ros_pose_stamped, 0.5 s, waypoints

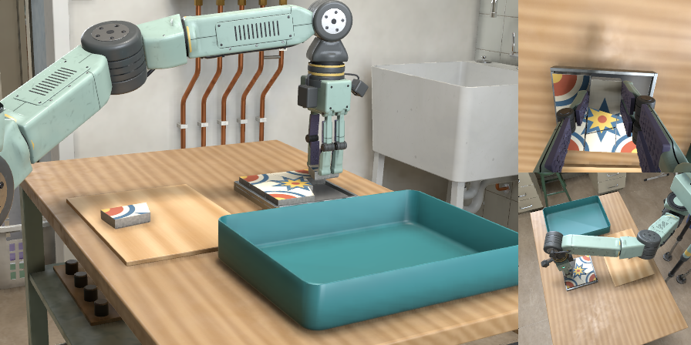R 851 89 65, 0 0 -100, 0 -100 0, 42. Base. Camera 89 -1000 409, 48 83 -27, 87 -50 3
pose: {position: {x: 0.8511, y: 0.0891, z: 0.0651}, orientation: {x: 1.000, y: 0.000, z: 0.000, w: 0.001}}
gripper: {position: 0.0416}
base: {forward: 0.0000, left: 0.0000, turn_left: 0.000}

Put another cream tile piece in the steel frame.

pose: {position: {x: 0.8494, y: 0.0892, z: 0.0530}, orientation: {x: 1.000, y: 0.004, z: 0.000, w: 0.001}}
gripper: {position: 0.0320}
base: {forward: -0.0002, left: -0.0001, turn_left: 0.000}
